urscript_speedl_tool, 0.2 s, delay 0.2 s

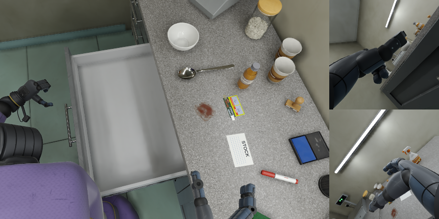R 138 459 55, 21 9 97, 96 15 -22, 83, tips 17 -11 104, 26 92 107, 7 92 107. L -414 951 513, 54 52 66, -53 82 -22, 0, tips 98 -41 46, 26 -23 78, 7 -23 78. Camera 1837, 7 91 40, 100 -7 0

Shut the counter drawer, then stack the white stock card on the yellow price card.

speedl(in_tool([0.000, 0.000, 0.002, 0.00, 0.00, 0.00]), a=5) # right
rq_move(0) # right
set_thumb([0.000, 0.000, 0.000]) # right
set_index([0.000, 0.000, 0.000]) # right
set_middle([0.000, 0.000, 0.000]) # right
speedl(in_tool([0.094, 0.118, 0.129, -0.08, 0.07, 0.58]), a=5) # left
rq_move(255) # left
set_thumb([0.000, 0.000, 0.000]) # left
set_index([0.000, 0.000, 0.000]) # left
set_middle([0.000, 0.000, 0.000]) # left
